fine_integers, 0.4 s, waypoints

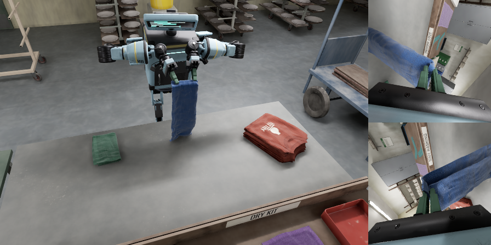R 539 -83 1254, 83 24 -51, -52 -3 -86, 5. L 532 23 1252, 85 -15 -51, 52 3 85, 9. Base. Camera 1690 -373 2004, -72 21 -66, 26 96 3
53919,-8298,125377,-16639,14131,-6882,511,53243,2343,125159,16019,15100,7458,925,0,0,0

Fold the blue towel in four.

57475,-8209,123430,-16740,14251,-6761,0,56847,2600,123321,16194,15304,7248,576,0,1,0
